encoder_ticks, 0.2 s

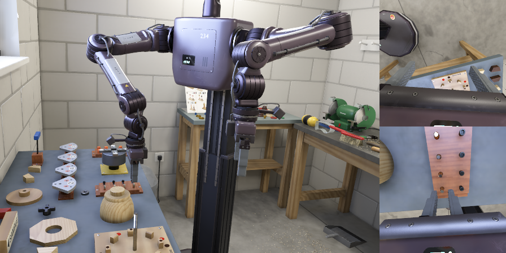R joints 82 17 -125 95 -54 -11 23, 388 -65 58, 0 0 -100, -59 -81 0, 21. L joints 120 68 -133 105 -73 6 66, 439 381 252, 0 0 -100, 84 54 0, 110. Torso joints 914. Base. Camera 1192 745 552, -79 -56 -25, -59 80 7
2978,2239,630,3128,1437,1921,2309,21,3415,2826,539,3244,1213,2119,2804,110,914,0,0,2048

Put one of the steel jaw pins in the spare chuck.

2976,2238,630,3124,1438,1922,2307,21,3416,2826,540,3244,1213,2119,2803,110,914,0,0,2048
